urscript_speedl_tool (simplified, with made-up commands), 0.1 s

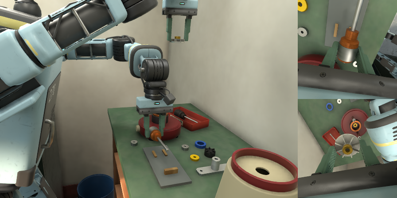R 102 13 774, 0 100 0, -98 0 -17, 51. L 28 317 636, 2 100 -8, -96 0 -27, 37. Base. Camera 399, 1 30 95, 100 -3 0

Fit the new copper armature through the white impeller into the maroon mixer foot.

right: speedl(in_tool([0.000, 0.000, 0.000, 0.00, 0.00, 0.00]), a=5)
right: rq_move(159)
left: speedl(in_tool([-0.133, 0.121, -0.115, -0.01, 0.62, 0.05]), a=5)
left: rq_move(191)
set_base([0.000, 0.000, 0.00])
